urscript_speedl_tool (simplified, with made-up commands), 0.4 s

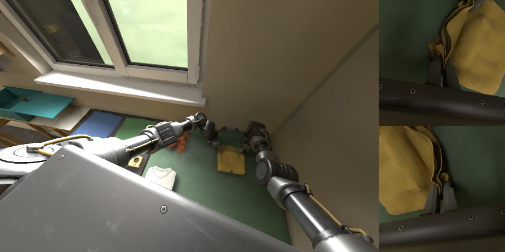R 331 766 370, -17 97 -19, 37 24 90, 8. L 209 763 389, 50 85 -15, 11 -24 -96, 6. Base. Head 22 53. Camera 786, 0 80 60, 100 0 0

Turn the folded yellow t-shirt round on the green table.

right: speedl(in_tool([0.002, -0.012, -0.028, -0.15, -0.12, -0.01]), a=5)
right: rq_move(237)
left: speedl(in_tool([0.014, 0.013, -0.027, 0.10, -0.01, 0.02]), a=5)
left: rq_move(239)
set_base([0.000, 0.000, 0.000])
set_head([0.00, 0.00])
